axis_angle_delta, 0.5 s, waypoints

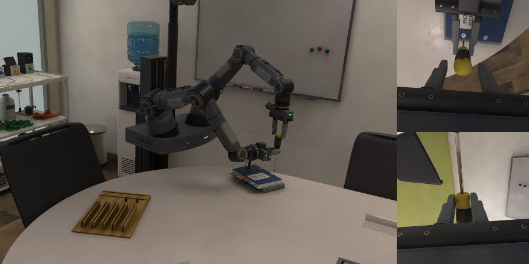R 585 84 170, 31 95 -6, -95 31 0, 25. L 588 91 252, 0 0 -100, -95 30 0, 52. Base. Camera 1500 -1588 836, -61 73 -30, 76 65 5

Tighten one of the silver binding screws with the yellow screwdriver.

right position: 0.0 0.0 0.0; gripper: 0.0
left position: 0.0 0.0 -4.4; rotation: 0.18 0.94 -0.29 0.1
base: 0.0 0.0 0.0
